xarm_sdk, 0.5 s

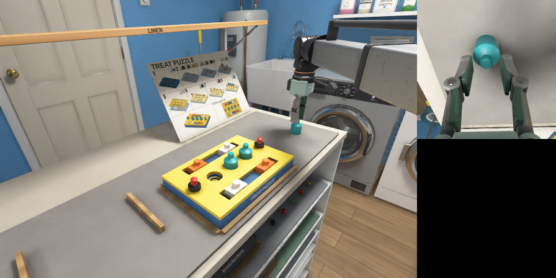R 670 -599 73, 0 0 -100, 0 100 0, 34. Camera 355 143 387, 64 -61 -46, -71 -71 -4
arm.set_servo_cartesian([669.9, -599.2, 73.5, 179.9, 0.1, 179.7])
arm.set_gripper_position(302)

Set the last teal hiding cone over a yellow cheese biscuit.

arm.set_servo_cartesian([669.9, -599.2, 66.5, 180.0, 0.1, 179.7])
arm.set_gripper_position(0)
